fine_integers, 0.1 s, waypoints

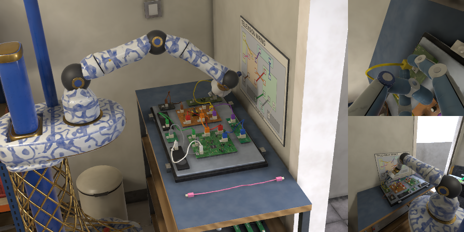R 656 132 83, 2 82 -57, -8 -57 -82, 21, tips 0 28 103, 13 4 150, -13 5 150. Base. Camera 103 -1743 1053, 16 86 -49, 97 -22 -6
65592,13217,8282,-21808,1005,284,2114,0,2814,10257,1288,381,15029,-1331,478,15024,0,0,0

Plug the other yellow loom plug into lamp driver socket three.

65534,13338,8119,-21853,880,196,603,0,2887,10244,147,279,14582,-236,321,14614,-1,-26,0
